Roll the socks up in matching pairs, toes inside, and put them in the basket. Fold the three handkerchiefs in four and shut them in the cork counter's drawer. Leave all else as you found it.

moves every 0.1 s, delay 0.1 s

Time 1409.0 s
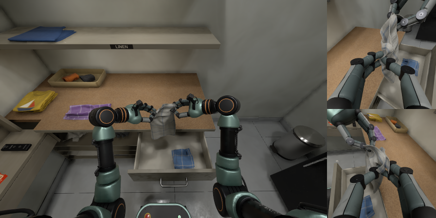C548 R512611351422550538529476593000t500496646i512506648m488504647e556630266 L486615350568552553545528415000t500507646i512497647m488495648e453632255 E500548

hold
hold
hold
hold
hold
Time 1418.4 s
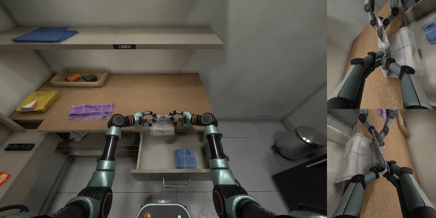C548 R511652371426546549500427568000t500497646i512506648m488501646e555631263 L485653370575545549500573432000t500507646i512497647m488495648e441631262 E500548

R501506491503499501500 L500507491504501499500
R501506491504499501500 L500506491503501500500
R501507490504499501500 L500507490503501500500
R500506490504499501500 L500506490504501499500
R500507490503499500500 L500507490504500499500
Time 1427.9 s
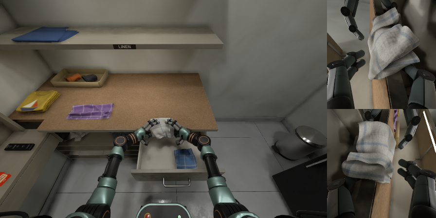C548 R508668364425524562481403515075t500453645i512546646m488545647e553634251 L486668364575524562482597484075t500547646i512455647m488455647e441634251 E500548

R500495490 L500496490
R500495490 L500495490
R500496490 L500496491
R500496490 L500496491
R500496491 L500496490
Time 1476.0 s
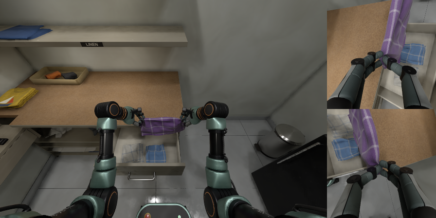C548 R527641360461580545520460589000t500492645i512503646m488502646e547630262 L468641360540580544519540410000t500511647i512496648m488496647e445631263 E500548

R500508503498499499500 L500508504498501502500
R501505508498499498500 L500505507
R500504511497499498500 L500503510498501502500
R500503511497499498500 L500503511497501502500
R500503510498499498500 L501503510497501502500
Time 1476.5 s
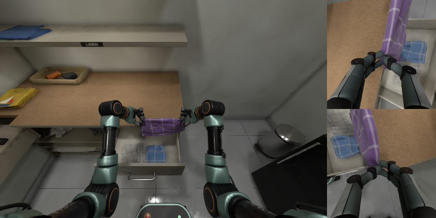C548 R527645363462583541518463591000t500492645i512503646m488502646e547629266 L468645363538583541517537409000t500511647i512496648m488496647e446629266 E500548

R500503509498499498500 L500503510498501502500
R500503509498499498500 L500503509498501502500
R500503510498499498500 L500503510498501502500
R500503510498499498500 L500504510497501502500
R500504510497499498500 L500504510497501502500
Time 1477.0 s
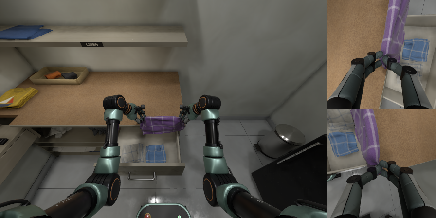C548 R527647369464586537515466593000t500492645i512503646m488502646e548626272 L468647369536586536514533407000t500511647i512496648m488496647e446626273 E500548

R500504509497499498500 L500504509498501502500
R500505508497499498500 L501505508498501502500
R500505507497499498500 L501505507497501502500
R500505507497499498500 L500505507497501502500
R500506508497499498500 L500505508497501502500
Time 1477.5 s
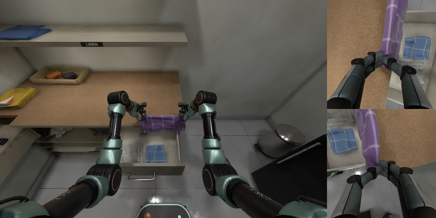C548 R527650373467589531512472595000t500492645i512503646m488503646e548623279 L468650374534589531511529405000t500511647i512496648m488496647e447623279 E500548

R500506508498499498500 L500506508497501502500
R500506508497499498500 L500506508497501502500
R500505507497499498500 L500506507497501502500
R500505507497499498500 L500505507497501502500
R500506507497499498500 L500505507497502501500
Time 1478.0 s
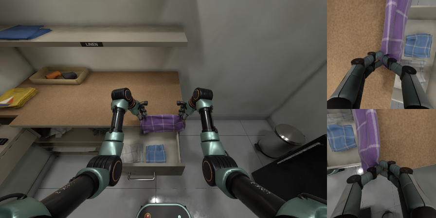C548 R527654378469592525509477597000t500492645i512503646m488503646e548619285 L468654378531592524508523403000t500511647i512496648m488496647e447619285 E500548

R500505506498499498500 L500505506498501501500
R500505505498499499500 L500506505498501502500
R499505504498499499500 L501505504497501502500
R500505504497499499500 L500505504
R500505504497499498500 L500504504498500501500
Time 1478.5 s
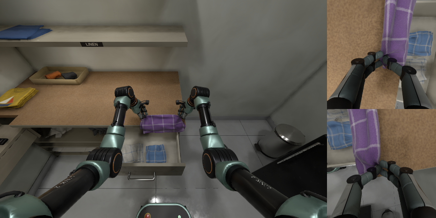C548 R527658381471594520506481598000t500492645i512503646m488503646e548614290 L468658381529594519505518402000t500511647i512496648m488496647e447614291 E500548

R500505504497499498500 L499505504497501502500
R500505504498499499500 L500505505497501502500
R500505505498499499500 L500505505497501501500
R500505505497500499500 L501505504498501501500
R500504504497500498500 L500505503498501501500
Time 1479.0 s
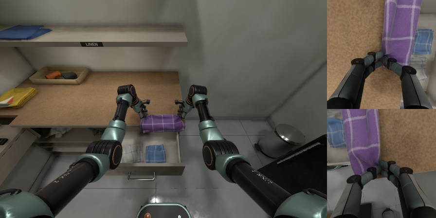C548 R527661384473595514504486599000t500492645i512503646m488503646e548610295 L468661384527595514503513401000t500511647i512496648m488496647e447609296 E500548

R500503501 L500503501
hold
R500499498
hold
hold
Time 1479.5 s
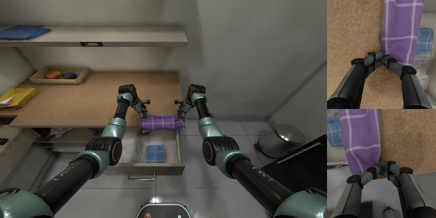C548 R527662385475596512504488599000t500492645i512503646m488503646e548607297 L468662385526596512502512401000t500511647i512496648m488496647e447607298 E500548

hold
hold
hold
hold
hold
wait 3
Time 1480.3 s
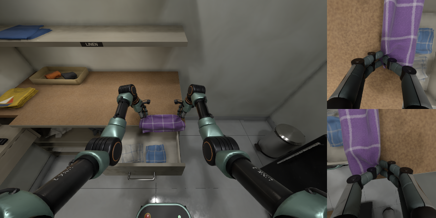C548 R527662385475596512504488599000t500492645i512503646m488503646e548607297 L468662385526596512502512401000t500511647i512496648m488496647e447607298 E500548

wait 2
R500499500t500524486 L500499500i500512494
R500499501t500515491i500491494m500491494 L500499501t500491495i500505496m500502497
R500498501t500497498i500508499m500508499 L500499501t500504498i500491499m500490500
R500498501t500484501i500519501m500519501 L500499501t500514499i500483499m500482500
R500498501t500481502i500520501m500522502 L500498501t500516500i500480500m500481501
R500499501t500485502 L500498501t500511500i500486500m500488500
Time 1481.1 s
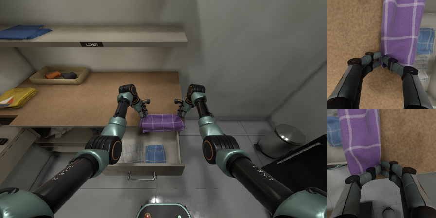C548 R527662386475596512504488599012t500484645i512514646m488513646e548605299 L468662386526596512502512401016t500518645i512486647m488484646e447606299 E500548

R500499501t500494500i500507500m500507500 L500498501
R500499501i500502500 L500499501t500501500i500498500
R500499501 L500499501
R500498501 L500499501
hold
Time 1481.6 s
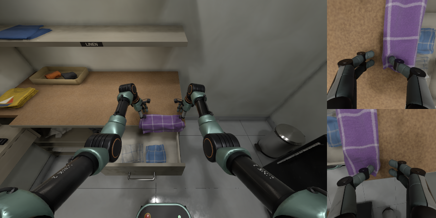C548 R527662387475596512504488599033t500475645i512524647m488524646e548604300 L468662387526596512502512401032t500525645i512476647m488476646e447605300 E500548

hold
hold
R501496499 L499495499
R502492499 L499492499
R503489500 L498489500
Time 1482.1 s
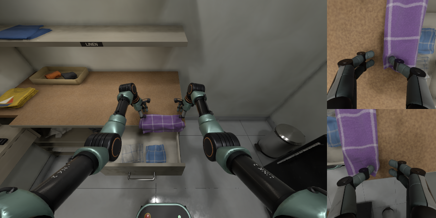C548 R527661387475596512504488599033t500475645i512524647m488524646e549604300 L467661387526596512502512401032t500525645i512476647m488476646e446604300 E500548

R502490500 L498489499
R502490500 L498489499
R502490499500500501500 L498490499
R504488497502500503500 L497489498502499498500
R505487494504501504500 L496487495504498496500
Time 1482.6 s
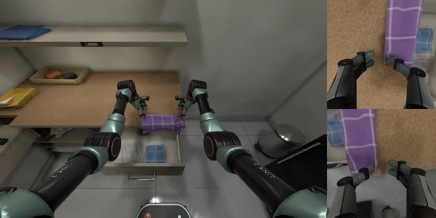C548 R528656388474596513504488599033t500475645i512524647m488524646e550604300 L466656388526596513503512401032t500525645i512476647m488476646e446605300 E500548

R505487492505502505500 L495487493505498495500
R504486493506502506500 L495486493505498494500
R505486493506502506500 L494486493505498494500
R505487494505501505500 L495487493505499495500
R503491496503501503500 L497492495503499497500
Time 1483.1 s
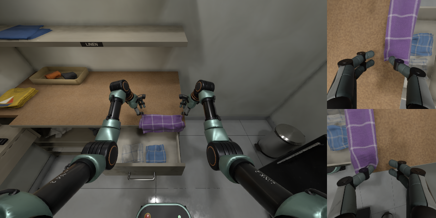C548 R530650385466592522509480598033t500475645i512524647m488524646e552611294 L464650386534592521507520402032t500525645i512476647m488476646e443611295 E500548

hold
L500499499
hold
hold
hold
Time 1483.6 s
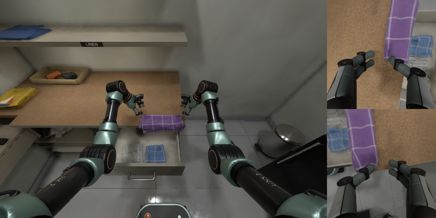C548 R531648385464590524510478597033t500475645i512524647m488524646e554613292 L464648385536590524509522403032t500525645i512476647m488476646e441613293 E500548

hold
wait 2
R506498489506503504500t500491500i500509500m500509500 L494498489506497496500t500508500i500491500m500491500
R512497479512506508500t500486500i500514500m500514500 L489497479512494492500t500509500
R516497472514507510500 L485497471515493490500
R514494474514507510500 L487495471515493490500
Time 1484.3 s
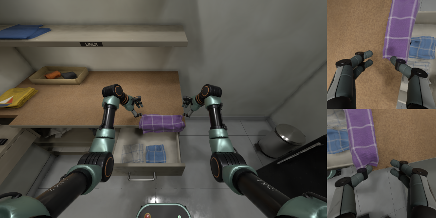C548 R534648379460584536517468593051t500465645i512533647m488533647e559623279 L461648379541584535516531406046t500532646i512469647m488469646e436623279 E500548

R515497475514508510500 L486498472514492490500
R514498477514507509500 L487498475514493491500
R509501482513500504500 L492501481513501496500
R505504488512493499500 L496504487512508502500
R503507492511490496500 L497507492512511505500
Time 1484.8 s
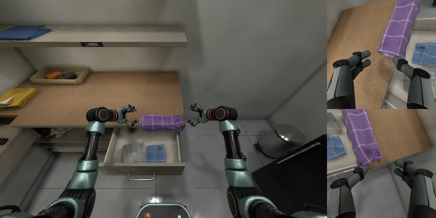C548 R540646370454568557529452582060t500461645i512538646m488538646e568631261 L455647369547568556528549417050t500534645i512467647m488467646e426630261 E500548

R503508493511490495500 L497508493512511506500
R502506492511490495500 L498508492512512505500
R503506491511489495500 L498507490512512505500
R503506492511489495500 L497506490512511505500
R503506492511490495500 L498507491512511506500
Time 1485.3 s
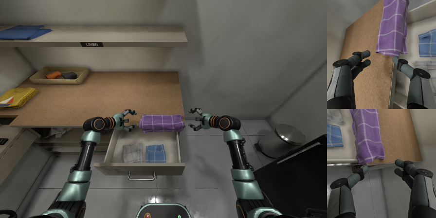C548 R541650366448561560510434575060t500461645i512538646m488538646e573632253 L454651365553560560506567426050t500534645i512467647m488467646e420631252 E500548

R503506492511490495500 L498507492511511506500
R503506492511490495500 L498507492511512505500
R503507492511490495500 L497507491512512505500
R502506492511490496500 L497507491512511505500
R503506492511490496500 L497507491512511506500
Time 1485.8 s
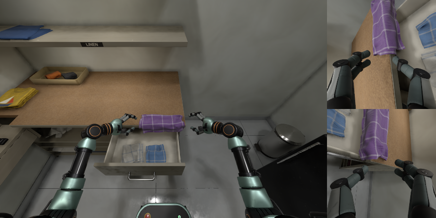C548 R543654362442553562489419558060t500461645i512538646m488538646e579631246 L453655361561552560483582445050t500534645i512467647m488467646e414631246 E500548

R503506492511490495500 L498507491512512506500
R503506492511489495500 L498506492512512506500
R503506492511489495500 L498507492512511505500
R503507492511490495500 L498507491512512505500
R502507493511490495500 L498507492512512505500
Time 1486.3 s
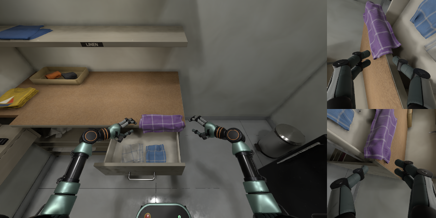C548 R544657359435547560474412540060t500461645i512538646m488538646e583631244 L452658357567546557467589467050t500534645i512467647m488467646e412630244 E500548

R503509495511491497500 L498510495514511505500
R503511498511493498500 L499513498515509504500
R503513500511494499500 L500515499515508504500
R502513500511494499500 L501515499515509504500
R502513500510494499500 L501515499514509503500
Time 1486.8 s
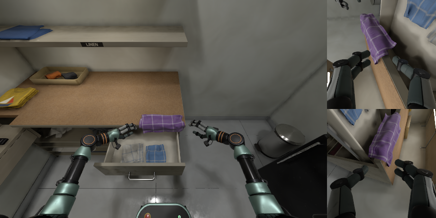C548 R545662357429539558465408517060t500461645i512538646m488538646e584630244 L451664355574538555457590496050t500534645i512467647m488467646e411630244 E500548

R502513500510494499500 L500515500515509503500
R502513500511494499500 L500515500515509503500
R502513500511494499500 L500515499515509504500
R502513500511494499500 L500515499515509504500
R502512500510494499500 L500514500514508503500
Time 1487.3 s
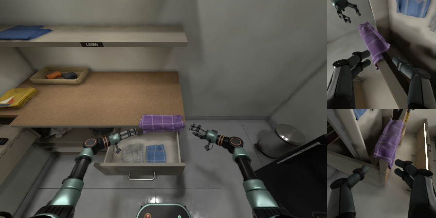C548 R546670358423529557462407496060t500461645i512538646m488538646e583630248 L452673355581528551454584527050t500534645i512467647m488467646e414630251 E500548

R501507500507496499500 L500508499509505502500
L500502499
hold
R500499498
hold
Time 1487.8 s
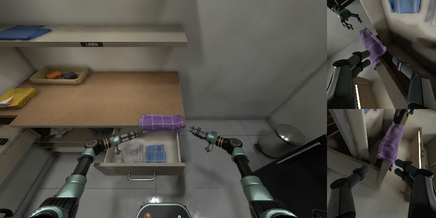C548 R546673358420524555462409484060t500461645i512538646m488538646e582630252 L452676355584524548454579541050t500534645i512467647m488467646e415629255 E500548

hold
R500500500 L500500500
R500501500
hold
hold
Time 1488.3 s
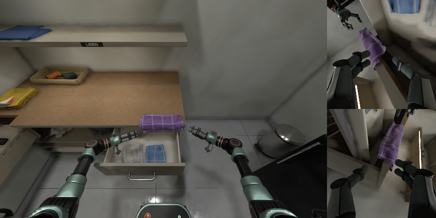C548 R547674358420524555462409484060t500461645i512538646m488538646e582630253 L452677355584524548454579541050t500534645i512467647m488467646e415629256 E500548

hold
R498498500502499499500t500495500i500505500m500505500 L502498501t500508500i500492500m500491500
R495498500503498497500 L505496502t500510500i500490500m500490500
R493498501504498497500 L506495503499499499500
R493498501505498497500 L506495503
R492497501505498497500 L506496503499499500500
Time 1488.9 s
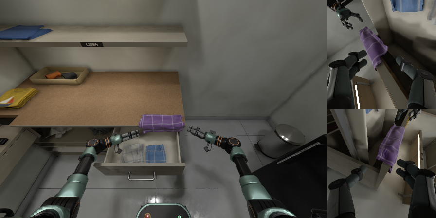C548 R544673358419524554459411478069t500456645i512542646m488542646e580630253 L454675357584524549454579540068t500543645i512458647m488458646e416629256 E500548

R492497501504498497500 L507495503500499500500
R493497501505498497500 L507495502500499500500
R493498501505498497500 L506495502499499499500
R493498501505498497500 L506496503
R493498501504498497500 L506495504500499500500
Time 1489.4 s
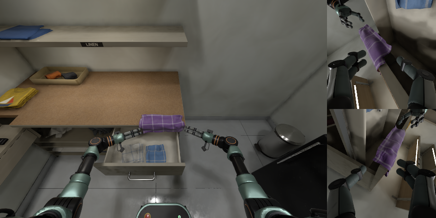C548 R540672359419524553456415470069t500456645i512542646m488542646e578630254 L457674358583524550454580538069t500544645i512457647m488458646e418630256 E500548

R493497501504498497500 L506495503500499500500
R493497501504498497500 L506496503499499500500
R493498503503498498500 L507497504
R494499506 L507497507
R494499507 L507498508
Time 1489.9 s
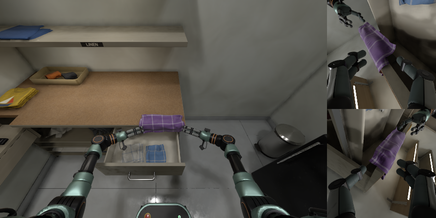C548 R537672361418525552453420464069t500456645i512542646m488542646e576630257 L461672361583525551453580537069t500544645i512457647m488458646e421630257 E500548

R493498507 L506498509
R493498507 L507498508
R493498507 L507498507
R493498504 L507498504
R492498501 L507498501
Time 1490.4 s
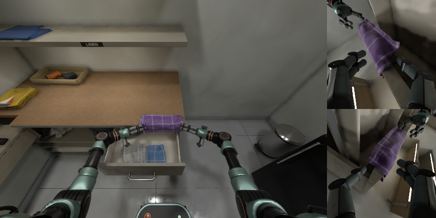C548 R533671365418524552453420464069t500456645i512542646m488542646e573630260 L464672365583525551453580537069t500544645i512457647m488458646e423630261 E500548

R491498499 L508498500
R491498499 L509498499
R491498499 L509498499
R491498500 L508499499
R491499500 L508499500
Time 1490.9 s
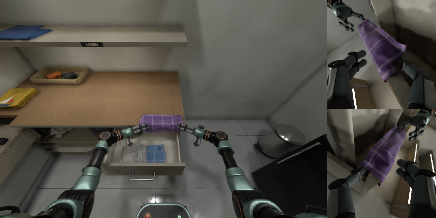C548 R529671365418525552453420464069t500456645i512542646m488542646e571631260 L468671365583525551453580537069t500544645i512457647m488458646e426630261 E500548

R491498500 L509498500
R491498500 L508498500
R492498499 L507498499
R495498496 L505498496
R498498494 L502498494
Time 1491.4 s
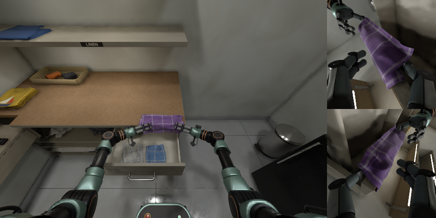C548 R524671365418525552453420464069t500456645i512542646m488542646e567631259 L472671365583525551453580537069t500544645i512457647m488458646e429631260 E500548

R499498492 L500499492
R500498492 L500498493
R500499492 L500498493
R500499493 L500498493
R500499493 L500498492
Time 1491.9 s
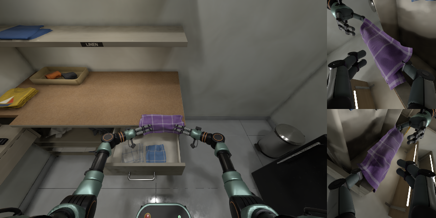C548 R524670362418525552453420464069t500456645i512542646m488542646e568632256 L472670362583525551453580537069t500544645i512457647m488458646e428632257 E500548

R500498493 L500499492
R500498492 L500499492
R500498493 L500498493
R500498494 L500497494
R500497495 L500497496
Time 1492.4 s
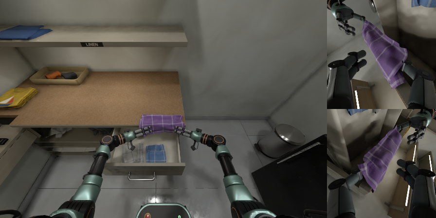C548 R524670359418525552453420464069t500456645i512542646m488542646e568633252 L472670359583525551453580537069t500544645i512457647m488458646e428633253 E500548

R500495496 L500497497
R500495496 L500496497
R500496496 L499496496
R500497496 L499496496
hold
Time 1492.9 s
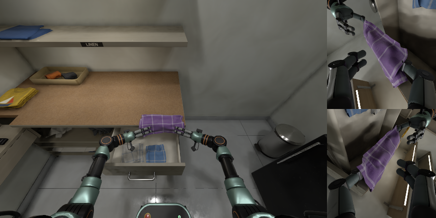C548 R524668357418525552453420464069t500456645i512542646m488542646e568633250 L472669357583525551453580537069t500544645i512457647m488458646e427633251 E500548

R500498499
hold
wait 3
R500498499
hold
R500498499
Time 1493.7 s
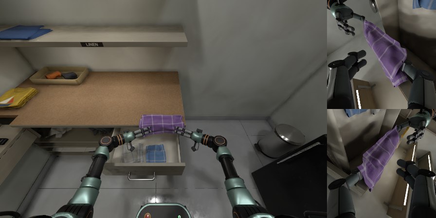C548 R524668357418525552453420464069t500456645i512542646m488542646e568633249 L472668357583525551453580537069t500544645i512457647m488458646e427633251 E500548

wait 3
R501500500t500505500i500495500m500495500 L500500499t500495500i500505500m500505500
R501501500 L499501500
R501501500t500505500i500495500m500495500 L499502501t500495500i500505500m500505500
R501501500t500505500i500495500m500495500 L498502501t500495500i500505500m500505500
R502502501t500505500i500495500m500495500 L498502500t500495500i500505500m500505500
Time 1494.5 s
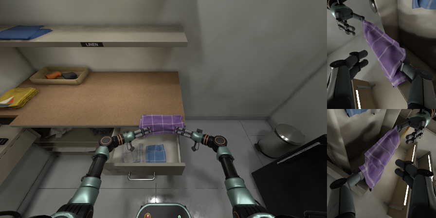C548 R524668357418525552453420464061t500461645i512538646m488538646e569633250 L472669358583525551453580537061t500539645i512462647m488462646e427633251 E500548

R502502500t500505500i500495500m500495500 L498501500t500495500i500505500m500505500
R502502500t500505500i500495500m500495500 L499501500t500495500i500505500m500505500
R501501500t500505500i500495500m500495500 L499501500t500495500i500505500m500505500
R501501500t500505500i500495500m500495500 L499502501t500495500i500505500m500505500
R501501500t500505500i500495500m500495500 L498502501t500495500i500506500m500505500
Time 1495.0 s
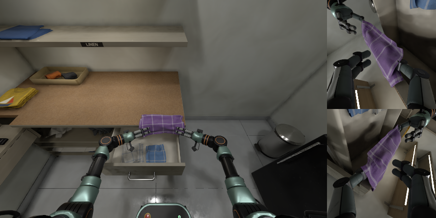C548 R525669358418525552453420464045t500469645i512531647m488531646e569633251 L471670358583525551453580537045t500531646i512469647m488469646e427633253 E500548

R502502501t500505500i500495500m500495500 L498502500t500495500i500506500m500505500
Rt500505500i500495500m500495500 L498501500t500495500i500506500m500505500
R501501500t500505500i500495500m500495500 L499501500t500495500i500506500m500505500
R502501500t500505500i500495500m500495500 L499501500t500495500i500506500m500505500
R502501501t500505500i500495500m500495500 L499502500t500495500i500506500m500505500
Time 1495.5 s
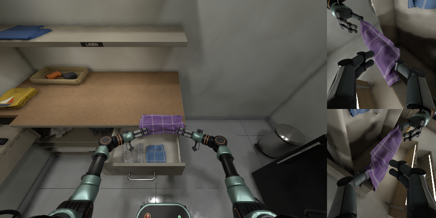C548 R526671358418525552453420464032t500475645i512524647m488524646e569633252 L470672359583525551453580537031t500525646i512477647m488476646e427632253 E500548

R501501501t500505500i500495500m500495500 L498502501t500495500i500506500m500505500
R501502500t500505500i500495500m500495500 L498502501t500495500i500506500m500505500
R501502500t500505500i500495500m500495500 Lt500495500i500506500m500505500
R502501500t500505500i500495500m500495500 L499501500t500495500i500506500m500505500
R502501500t500505500i500495500m500495500 L499501500t500495500i500506500m500505500
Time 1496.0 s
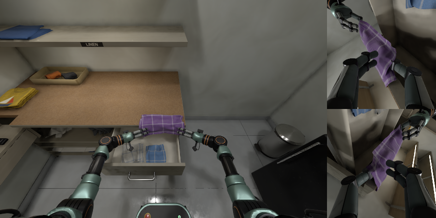C548 R527672359418525552453420464017t500483645i512517647m488517646e570632253 L469673359583525551453580537016t500517646i512485647m488483646e426632255 E500548

R502501500t500505500i500495500m500495500 L498502501t500495500i500506500m500505500
R501501501t500505500i500495500m500495500 L498502501t500495500i500506499m500505500
R501501501t500505500i500495500m500495500 L499502500t500495500i500506499m500505500
R501502500t500505500i500495500m500495500 L499501500t500495500i500506500m500505500
R501502500t500505500i500495500m500495500 L499501500t500495500i500505500m500505500
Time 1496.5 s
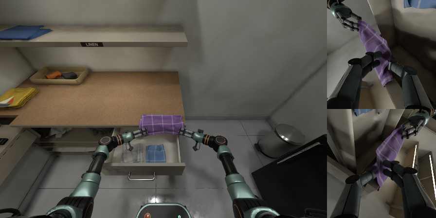C548 R527673359418525552453420464003t500490645i512510647m488510647e570632254 L469675360583525551453580537001t500510646i512494647m488490647e426632256 E500548

R501501500t500505500i500495500m500495500 L498502500t500495500i500505500m500505500
R501500500t500506500i500494500m500494500 L499501500t500494499m500505500
Rt500504499i500493499m500493499 Lt500493499m500506500
Rt500507497i500494497m500494497 Lt500492497i500508497m500505498
Rt500517491i500487493m500486493 Lt500482491i500516493m500512494
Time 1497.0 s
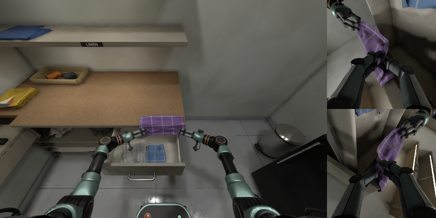C548 R528674360418525552453420464000t500493647i512505648m488507648e570632255 L468675360583525551453580537000t500507647i512495649m488495648e426631257 E500548

Rt500526485i500480489m500479489 Lt500473484i500523488m500520489
Rt500528483i500478488m500477488 Lt500472482i500524486m500521488
hold
Li500523487m500519489
hold
